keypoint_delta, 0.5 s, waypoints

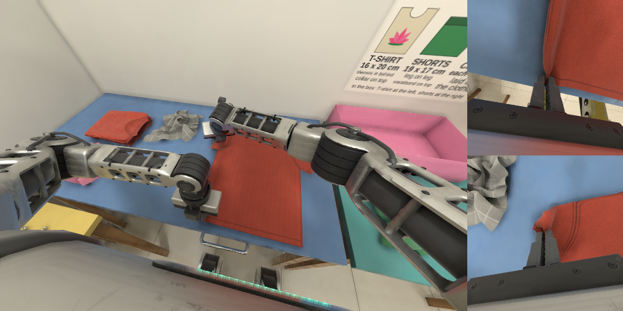R -67 448 449, -18 85 49, 97 7 24, 3. L -94 468 144, -6 99 -9, 98 4 -21, 4. Base. Head 12 52. Camera 1276, 0 79 62, 100 0 0

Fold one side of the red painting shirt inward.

R545464496502503497494507488 L531480495487501497479497499 B500500500
